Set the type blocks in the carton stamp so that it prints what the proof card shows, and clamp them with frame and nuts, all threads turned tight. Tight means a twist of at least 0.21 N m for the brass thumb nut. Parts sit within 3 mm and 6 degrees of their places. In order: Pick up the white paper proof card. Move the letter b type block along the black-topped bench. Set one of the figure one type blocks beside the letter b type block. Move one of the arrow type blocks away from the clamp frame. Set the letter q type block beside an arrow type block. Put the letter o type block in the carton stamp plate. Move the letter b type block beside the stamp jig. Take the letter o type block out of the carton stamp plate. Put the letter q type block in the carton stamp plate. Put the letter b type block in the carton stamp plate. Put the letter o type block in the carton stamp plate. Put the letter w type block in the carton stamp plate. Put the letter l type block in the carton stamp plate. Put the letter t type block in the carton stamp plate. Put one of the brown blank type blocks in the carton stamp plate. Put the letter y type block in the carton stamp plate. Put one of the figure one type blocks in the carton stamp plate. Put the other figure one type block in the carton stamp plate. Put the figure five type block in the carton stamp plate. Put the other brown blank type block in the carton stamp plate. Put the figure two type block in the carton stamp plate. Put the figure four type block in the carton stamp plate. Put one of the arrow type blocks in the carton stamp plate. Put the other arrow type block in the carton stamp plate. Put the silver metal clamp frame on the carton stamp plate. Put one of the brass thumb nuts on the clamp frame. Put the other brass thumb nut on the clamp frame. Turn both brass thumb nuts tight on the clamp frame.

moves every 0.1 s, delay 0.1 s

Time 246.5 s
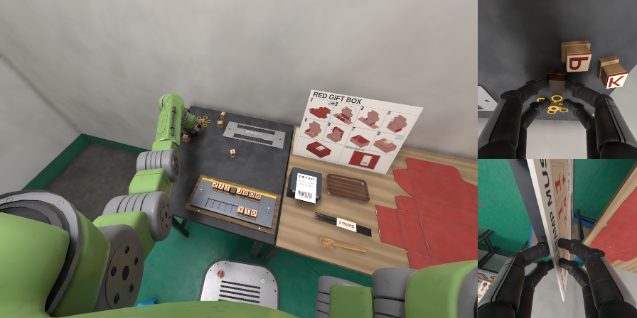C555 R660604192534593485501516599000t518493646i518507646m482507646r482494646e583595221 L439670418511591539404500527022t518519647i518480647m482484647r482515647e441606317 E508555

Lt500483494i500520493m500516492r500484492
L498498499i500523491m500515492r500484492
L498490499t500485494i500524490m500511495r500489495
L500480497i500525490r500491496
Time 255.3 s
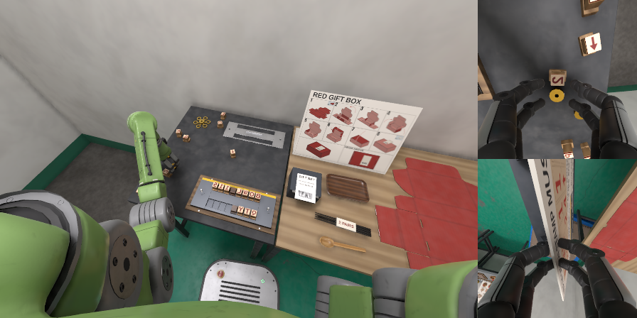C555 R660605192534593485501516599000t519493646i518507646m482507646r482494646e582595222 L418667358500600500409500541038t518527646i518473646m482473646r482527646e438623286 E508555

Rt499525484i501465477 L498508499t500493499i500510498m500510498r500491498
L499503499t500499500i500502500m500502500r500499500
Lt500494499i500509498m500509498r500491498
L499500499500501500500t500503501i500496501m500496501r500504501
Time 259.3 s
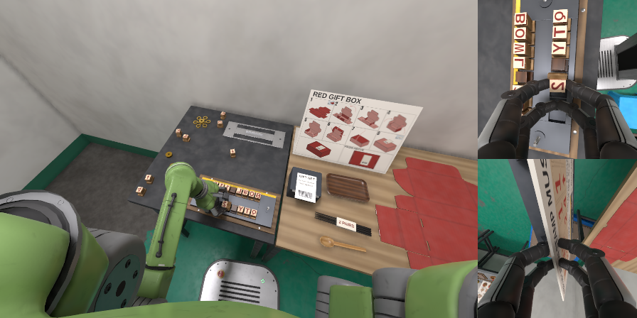C555 R660604193534593485501516599000t518493646i518507646m482507646r482494646e582595222 L480665313535594508474517405018t518517646i518483646m482494642r482506642e446616233 E508555

L497504499
L498502498502500505500
L500500498502499511500
L503500500498499515500
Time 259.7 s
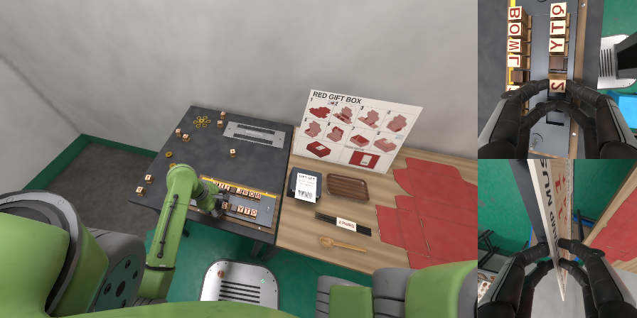C555 R660604193534593485501516599000t518493646i518507646m482507646r482494646e582595222 L479666312529595509473517405018t518517646i518482646m482494642r482506642e444616232 E508555

L504501502494500517500
L504502503493500517500
L503502503494500514500
L503501502497500508500
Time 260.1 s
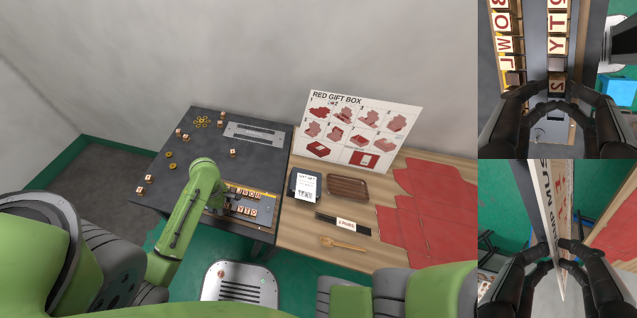C555 R660604193534593485501516599000t518493646i518507646m482507646r482494646e582595222 L481667313505600501471503404018t518516646i518482646m482494642r482506642e446614244 E508555

Le503521510
L500500500
Le502522505
Le502522505
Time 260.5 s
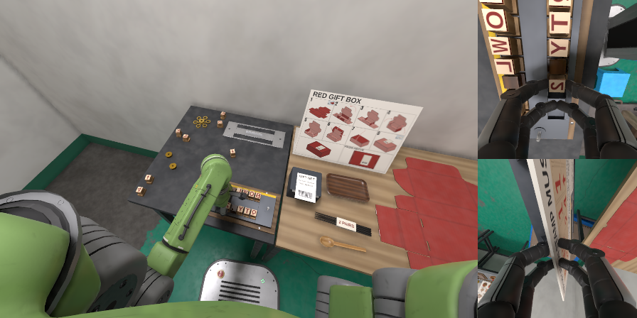C555 R660604193534593485501516599000t518493646i518507646m482507646r482494646e582595222 L482667313500600500471500404018t518516646i518482646m482494642r482506642e446613245 E508555

Le502522505
hold
hold
Lt500490496i500515495m500505498r500495498
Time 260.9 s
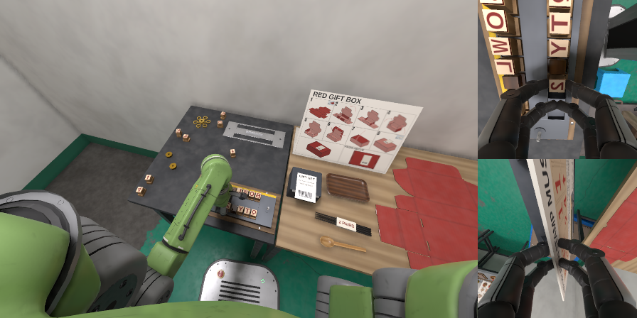C555 R660604193534593485501516599000t518493646i518507646m482507646r482494646e582595222 L482667313501600500471500404018t518516646i518482646m482494642r482506642e446613245 E508555

Lt500497499i500505499m500502500r500498500
Lt500501500i500499500m500499500r500501500
Lt500501500i500499500m500499500r500501500
Lt500502500i500498500m500498500r500502500
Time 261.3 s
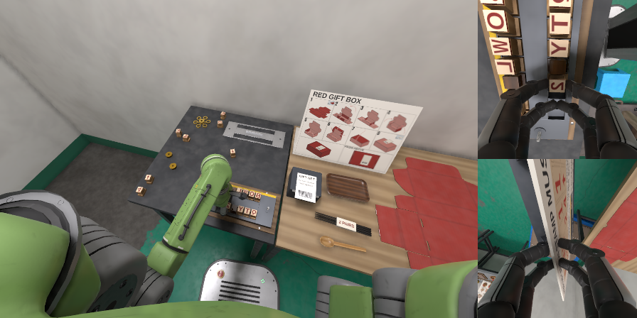C555 R660604193534593485501516599000t518493646i518507646m482507646r482494646e582595222 L482667313501600500471500404020t518518646i518481647m482493643r482507643e446613245 E508555

Lt500502500i500498500m500498500r500503500
Lt500506500i500494500m500492501r500509501
Lt500509500i500492500m500485503r500516503
Lt500507500i500494500m500484503r500516503
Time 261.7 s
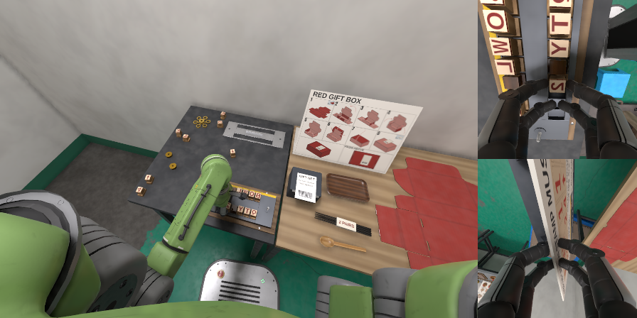C555 R660604193534593485501516599000t518493646i518507646m482507646r482494646e582595222 L482667313501600500471500404026t518521646i518478647m482490643r482510643e446613245 E508555

Lm500488503r500512503
Lm500493501r500507501
Lm500496501r500504501
L499499500
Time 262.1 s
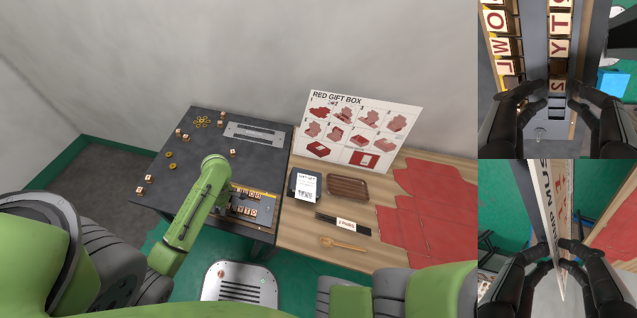C555 R660604193534593485501516599000t518493646i518507646m482507646r482494646e582595222 L482667313501600500471500404039t518528646i518472647m482474646r482526646e446613245 E508555

L499492500
L497484503m500499500
L490480515499500499500
L482481530499499498500
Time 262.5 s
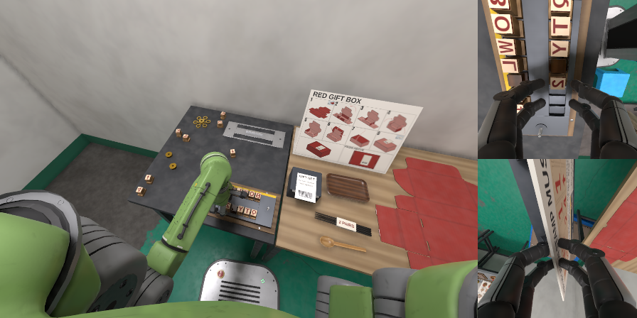C555 R660604193534593485501516599000t518493646i518507646m482507646r482494646e582595222 L482664314501600500471501404039t518528646i518472647m482473646r482528647e446612246 E508555

L473489545499498497500
L466497554499497496500
L461500555500497496500
L455500548501497496500
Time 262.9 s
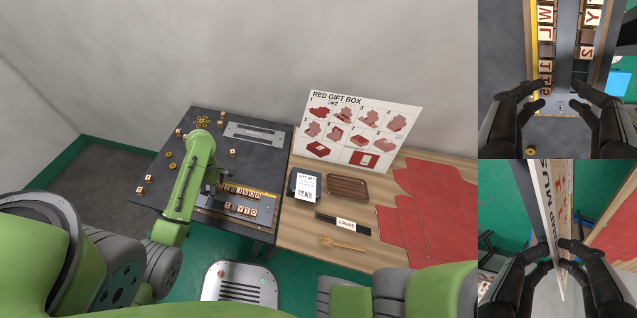C555 R660604193534593485501516599000t518493646i518507646m482507646r482494646e582595222 L471659332506600498474499403039t518528646i518472647m482472646r482528647e450610259 E508555

L445500525501497497500
L436500503500497497500
L433500488500498497500
L433500482500498497500
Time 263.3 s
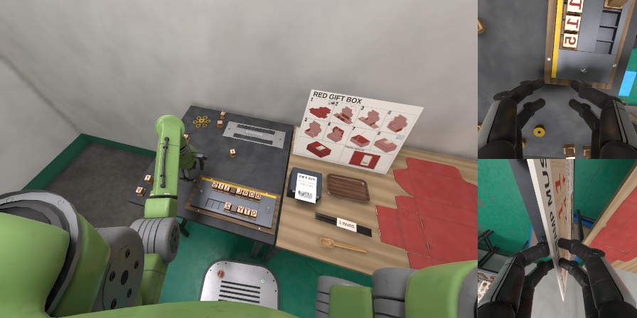C555 R660604192534593485501516599000t518493646i518507646m482507646r482494646e582595221 L445659343513599497479500402039t518528646i518472647m482472646r482528647e445609269 E508555

L434501480500498497500
L434502481500498498500
L436504482499497498500
L438506483498497498500
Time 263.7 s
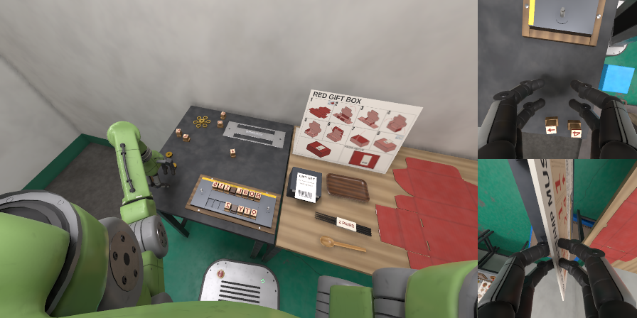C555 R660604193534593485501516599000t518493646i518507646m482507646r482494646e583595222 L420658337517598498481501402039t518528646i518472647m482472646r482528647e440609269 E508555

L452509486499499498500
L467511490
L484508494
L495503498500499501500
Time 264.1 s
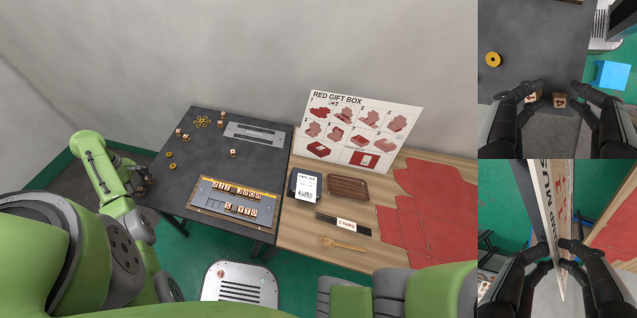C555 R660604192534593485501516599000t518493646i518507646m482507646r482494646e583595222 L399662331521598497484500401039t518528646i518472647m482472646r482528647e432609272 E508555

hold
hold
hold
hold
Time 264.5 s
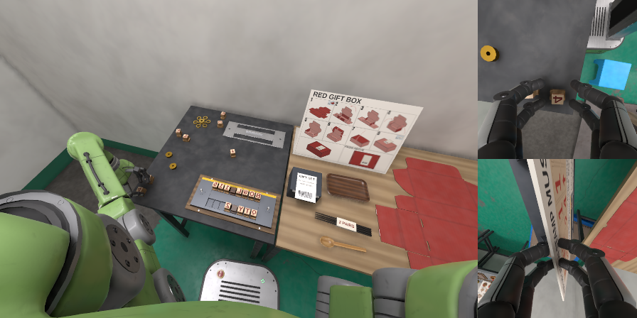C555 R660604193534593485501516599000t518493646i518507646m482507646r482494646e583595222 L398662331520598497484500401039t518528646i518472647m482472646r482528647e431610272 E508555

L499508499500501500500t500498500i500503500m500502500r500497500
L499516499500502500500m500503500
L498516499t500494499i500510498m500510498r500490498
L498511500t501500500i500501500m500501500r500499500
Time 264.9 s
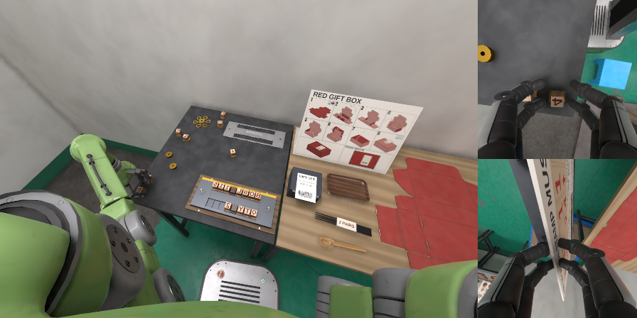C555 R660604193534593485501516599000t518493646i518507646m482507646r482494646e583595222 L398667330520598496483500402035t518526646i518475647m482474646r482525646e432612272 E508555

L499505500500500500500t500495499i500508498m500507498r500492498
Lt500500501i500497501m500498501r500503501
Lr500502501
Li500496501
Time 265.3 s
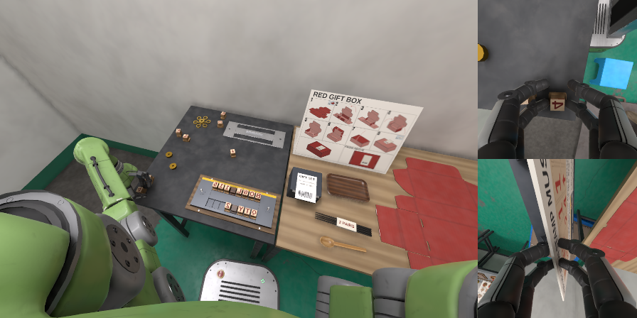C555 R660604193534593485501516599000t518493646i518507646m482507646r482494646e583595222 L398669330520598496483500402027t518523646i518479646m482479646r482521646e432613272 E508555

Lt500498500i500502500m500501500r500498500
Lt500495500i500505500m500504500r500495500
Lt500495500
Lt500495500i500505500m500504500r500495500
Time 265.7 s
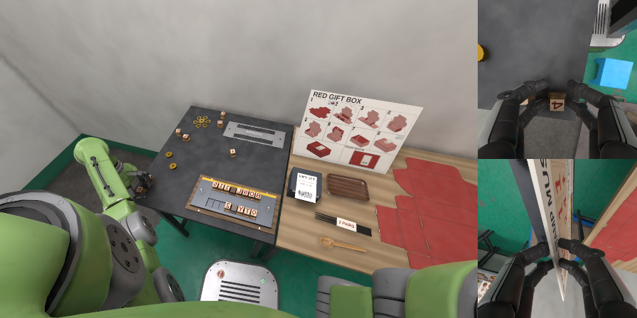C555 R660604193534593485501516599000t518493646i518507646m482507646r482494646e583595222 L398669330520598496483500402027t518521647i518479646m482478646r482521646e432613272 E508555

Li500504500m500504500
Lt500497499i500504499m500504499r500496499
Lt500493497i500511496m500511496r500488496
Lt500488495i500517493m500518493r500481492
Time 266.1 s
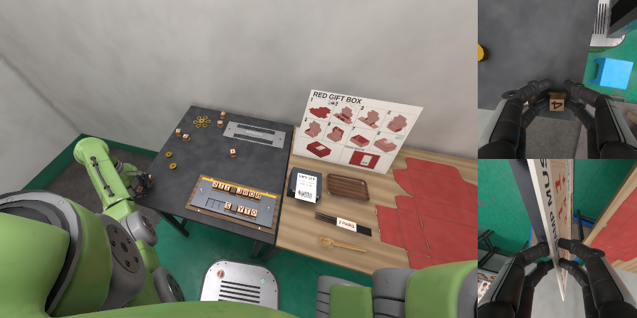C555 R660604193534593485501516599000t518493646i518507646m482507646r482494646e583595222 L398669330520598496483500402017t518517647i518484646m482481647r482518647e432613272 E508555

L499499499t500491496i500513494m500517493r500482493
L499491499t500496498i500506497m500515494r500485493
L501481500500501500500t500508504i500489505m500503501r500499501
L509470504502508500500
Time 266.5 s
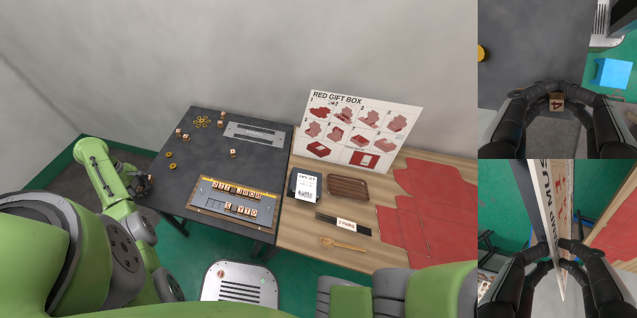C555 R660604193534593485501516599000t518493646i518507646m482507646r482494646e583595222 L398666330520598497482500402000t518508643i518495642m482482646r482517646e432611272 E508555

L521466508505518499500
L539477514508533499500m500504500
L555492518511546500500m500505499r500496499
L562499521512551500500r500495499
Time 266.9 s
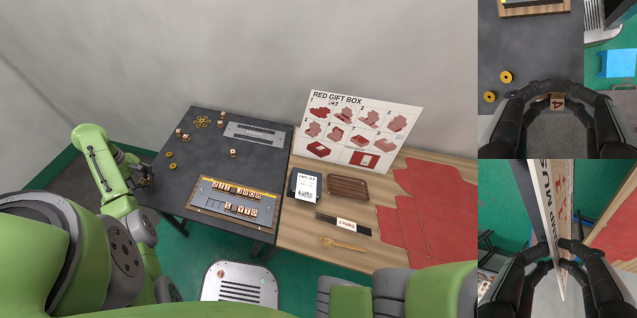C555 R660604193534593485501516599000t518493646i518507646m482507646r482494646e583595222 L411655335519598499448509415015t518516647i518485647m482482648r482519648e438608270 E508555

L563500521513552500500m500505498r500495498
L562500521513552500500m500506498r500494498
L562500521512552501500
L561500522512552502500m500506498r500493498
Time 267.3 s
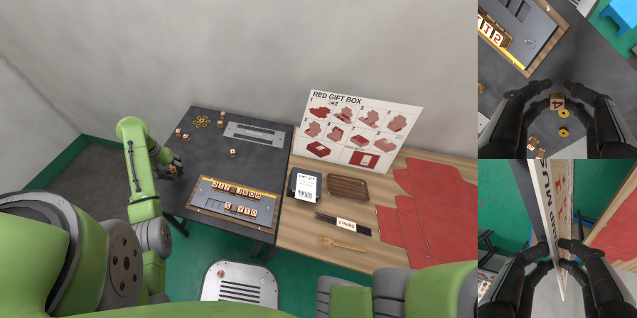C555 R660604193534593485501516599000t518493646i518507646m482507646r482494646e582595222 L439655344517598503404518480015t518516647i518485647m482482648r482519648e445614271 E508555

L560500520512552502500
L553499508512552502500m500507497r500492497
L543499492512553503500
L527500468512553504500
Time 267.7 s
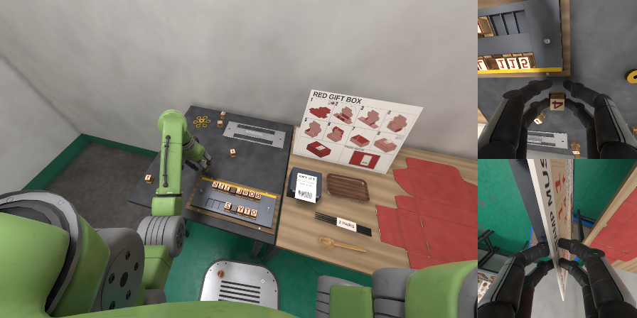C555 R660604192534593485501516599000t518493646i518507646m482507646r482494646e582595221 L462654349516599506413512548015t518516647i518485647m482482647r482518647e449618273 E508555

L514499449512552504500m500508497r500492497e499514450
L507499441511552505500r500491497
L506501442510551506500m500509497
L506504451508544505500
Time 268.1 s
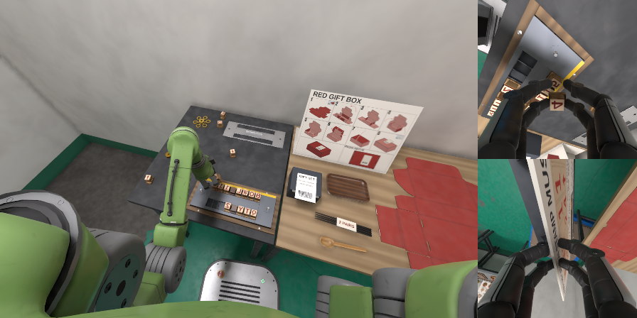C555 R660604193534593485502516599000t518493646i518507646m482507646r482494646e582595222 L471654328515598512484490598015t518516647i518485647m482482647r482518647e448626249 E508555

L504508463506534504500r500490497
L503518480503519503500m500510497
L503526493500507501500e496508487
L501518499
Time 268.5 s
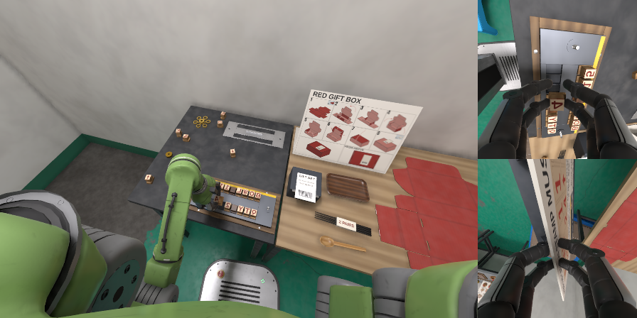C555 R660604193534593485501516599000t518493646i518507646m482507646r482494646e582595222 L472658315515598515525482595015t518516647i518485647m482482647r482518647e446630239 E508555

L499507500m500511496r500489496
hold
hold
Lm500512496r500488496
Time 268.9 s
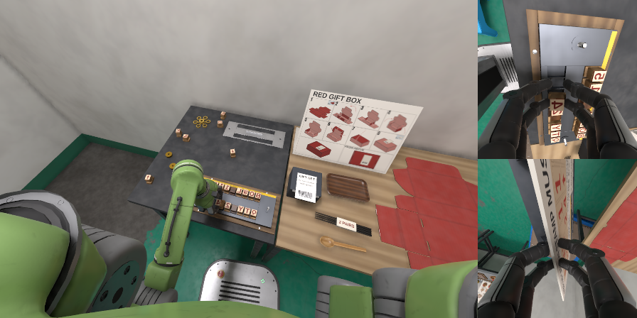C555 R660604193534593485501516599000t518493646i518507646m482507646r482494646e582595222 L473663315515598514527483595015t518516647i518484647m482482647r482518647e445631238 E508555

hold
hold
L499503500m500513496
L500506500r500487496
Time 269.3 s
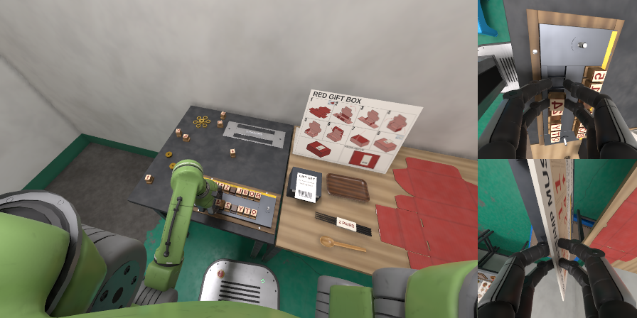C555 R660604193534593485501516599000t518493646i518507646m482507646r482494646e582595222 L473663315515598514526483595015t518516647i518484647m482482647r482518647e445631237 E508555

L499506499
L498504498
L499502498501499505500m500514495r500486495
L501500498501499511500
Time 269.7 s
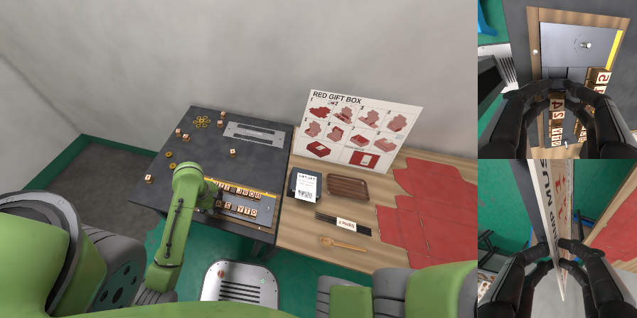C555 R660604193534593485501516599000t518493646i518507646m482507646r482494646e582595222 L473665314514598514526483595015t518516647i518484647m482483647r482518647e445632237 E508555

L503500500498500515500
L505501502494500517500
L505503504493500517500r500484494
L505503504494500514500e510483521
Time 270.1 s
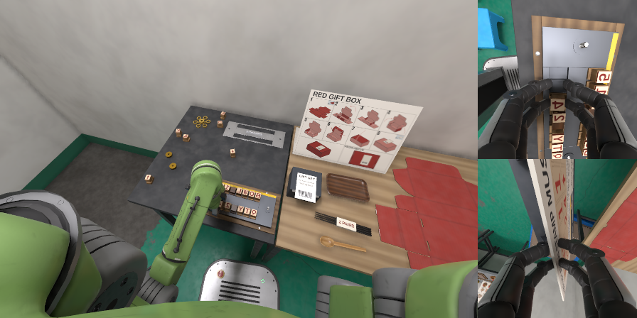C555 R660604193534593485501516599000t518493646i518507646m482507646r482494646e582595222 L475665314491599510529494596015t518516647i518484647m482483647r482518647e446628246 E508555

L503501502497500508500m500514495
L501501500r500484494
Lr500483494
hold
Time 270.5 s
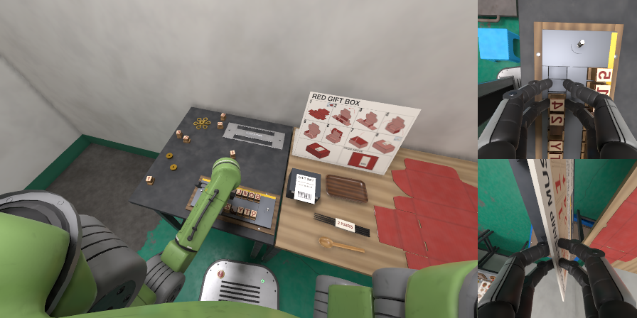C555 R660606193534593485501516599000t518493646i518507646m482507646r482494646e582597222 L476668315480598506529500596015t518516647i518484647m482483647r482518647e448628249 E508555

Lr500483494
Lm500515494
Lt500503500i500497500m500513495r500485494
Lt500508500i500491500m500506495r500491495
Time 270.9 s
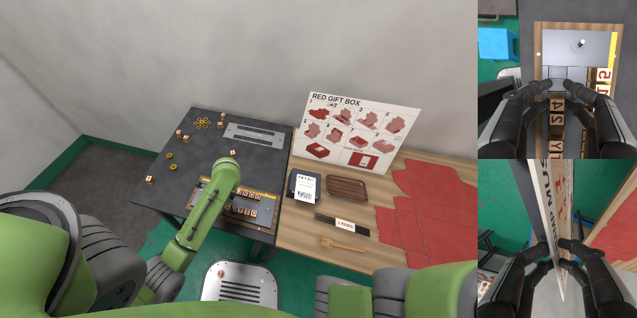C555 R660606193534593485501516599000t518493646i518507646m482507646r482494646e582596222 L476668315480598506529500596015t518516647i518484647m482483647r482518647e448628249 E508555

Rt501525484i499465477m499465477r499537471 Lt500512500i500488500m500501496r500497496
Lm500499497r500499496
Lm500498498r500501497
Lm500497499r500503499
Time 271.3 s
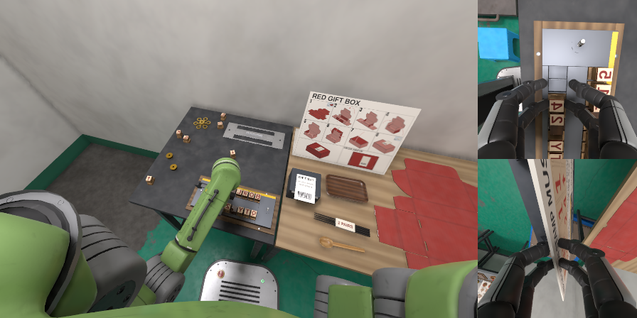C555 R660606193534593485501516599000t519493646i518507646m482507646r482494646e582596222 L476668315480598506529500596036t518527647i518474647m482481644r482518644e448628249 E508555

Lm500496500r500504501
Lm500495502r500507502
Lm500494503r500507503
Lr500506503
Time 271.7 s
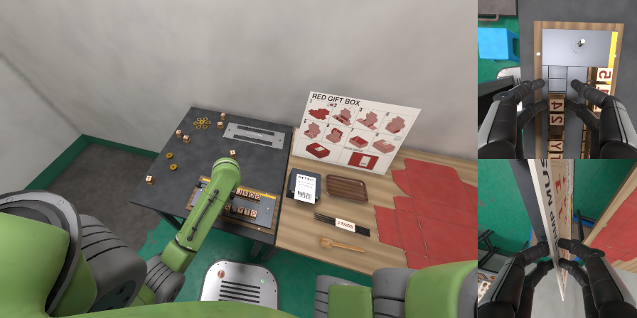C555 R660606193534593485501516599000t519493646i518507646m482507646r482494646e582596222 L476668315480598506529500596040t518528647i518472647m482477644r482522644e448628249 E508555

L499498500r500504502
L499490500
L500483503
L503483517500497497500
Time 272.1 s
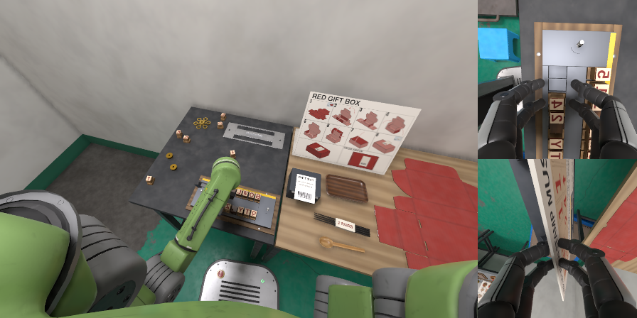C555 R660606193534593485501516599000t519493646i518507646m482507646r482494646e582596222 L476665315480598506529500596040t518528647i518472647m482473646r482528647e448625250 E508555

L507487534500493493500
L511493549501490491500
L513498557501489490500
L514500561501488488500
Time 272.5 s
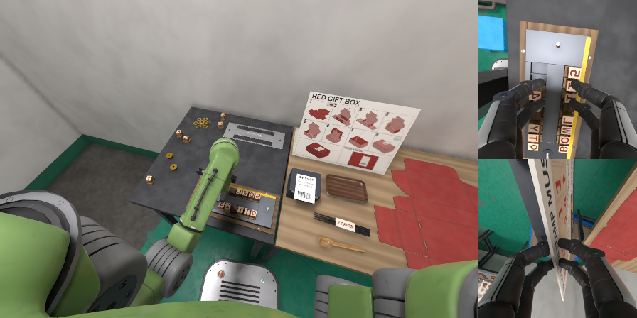C555 R660606193534593485501516599000t519493646i518507646m482507646r482494646e582596222 L481661331490599504518498598040t518528647i518472647m482472646r482528647e456623266 E508555

L514500561502488488500
L513499560502488488500
L513499560501488488500
L513502558500488489500
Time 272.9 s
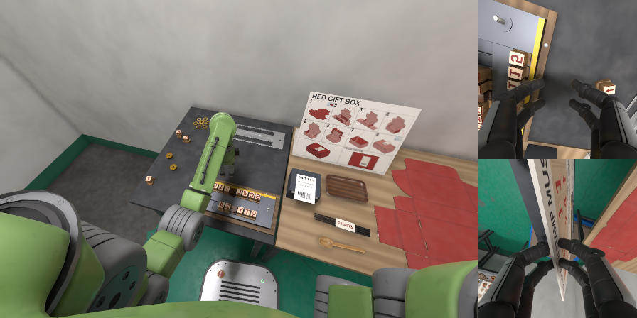C555 R660606192534593485501516599000t519493646i518507646m482507646r482494646e582596222 L487661354504600503501497600040t518528647i518472647m482472646r482528647e460620282 E508555

L513504555500489489500
L509507542501492491500
L506509527502494494500
L502506512
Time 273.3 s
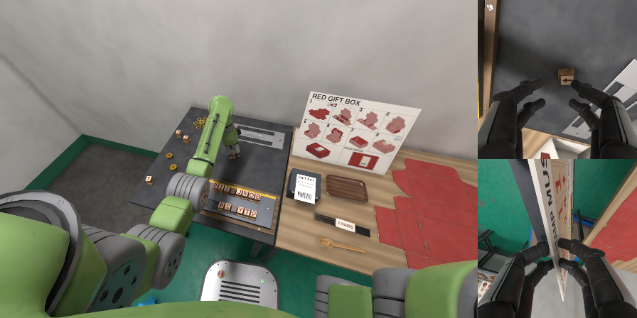C555 R660606192534593485501516599000t519493646i518507646m482507646r482494646e582596221 L493663377518598502486501599040t518528647i518472647m482472646r482528647e462613302 E508555

L500501503
hold
hold
Le501489500
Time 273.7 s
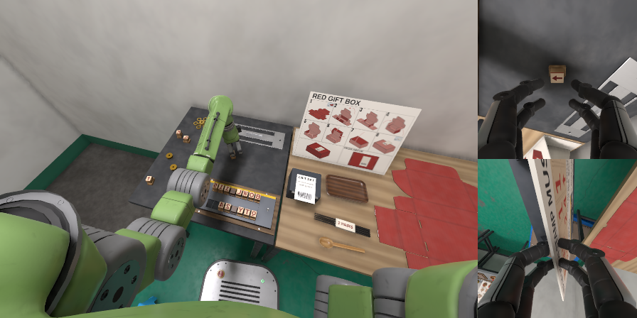C555 R660606192534593485501516599000t519493646i518507646m482507646r482494646e582596222 L494665381520598504483500599040t518528647i518472647m482472646r482528647e462613304 E508555

hold
hold
hold
Le500491501
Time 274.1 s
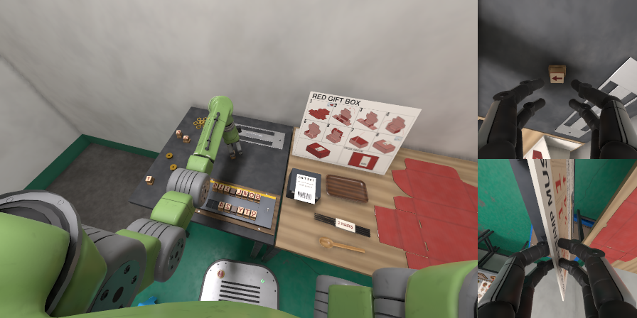C555 R660606192534593485501516599000t519493646i518507646m482507646r482494646e582596221 L494665380520598504483500599040t518528647i518472647m482472646r482528647e462612304 E508555

Le501491501
Le501491501
hold
hold
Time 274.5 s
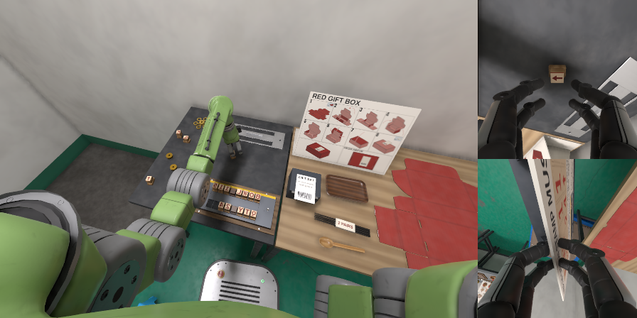C555 R660606192534593485501516599000t519493646i518507646m482507646r482494646e582596222 L494665381520598504483500599040t518528647i518472647m482472646r482528647e462612304 E508555

L499507499500499500500t500498500i500501500m500501500r500498500
L499514498t500492498i500510498m500510498r500489498
L499514499t500497500i500502500m500502500r500497500
L498510499t500494498i500508498m500507498r500492498
